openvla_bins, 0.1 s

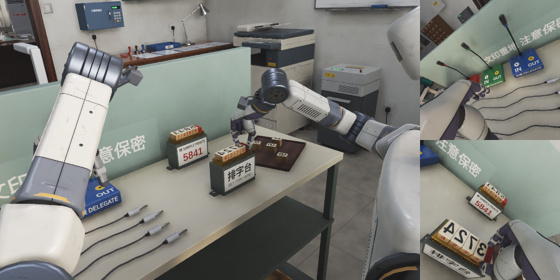R 101 12 999, 5 91 40, -65 -28 71, 16, tips 14 25 124, 16 67 125, 6 45 63, -10 43 56, -22 42 51. L -240 62 603, 6 92 40, 87 15 -47, 96, tips 15 12 123, 21 -106 124, 4 -106 125, -13 -107 122, -28 -104 102. Camera 1295, -5 -92 -40

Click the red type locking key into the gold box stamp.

128 131 129 128 128 128 2 129 128 128 128 128 128 128 128 128 128 128 128 128 128 128 128 128 128 128 128 128 255 128 128 128 128 128 128 128 128 128 128 128 128 128 128 128
